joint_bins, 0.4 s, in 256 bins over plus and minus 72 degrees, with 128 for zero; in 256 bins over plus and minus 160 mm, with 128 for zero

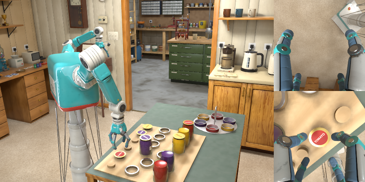R joints 26 130 -91 137 77 -25 -104, 105 -530 930, -1 0 -100, -58 81 0, 69, tips 0 -41 123, 41 0 123, 0 41 123, -41 0 124. L joints 47 92 -16 111 -73 114 -52, 345 439 1205, 0 0 -100, 0 -100 0, 126, tips 0 73 123, 73 0 123, 0 -73 123, -73 0 123. Torso joints 522. Base. Camera -334 -1674 1645, 41 85 -33, 90 -44 -3

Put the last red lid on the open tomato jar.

128 126 127 127 125 129 131 138 128 128 128 128 128 128 128 128 128 128 128 128 128 128 128 128 128 128 128 255 128 128 128 128 128 128 128 128 128 128 128 128 128 128 128 128
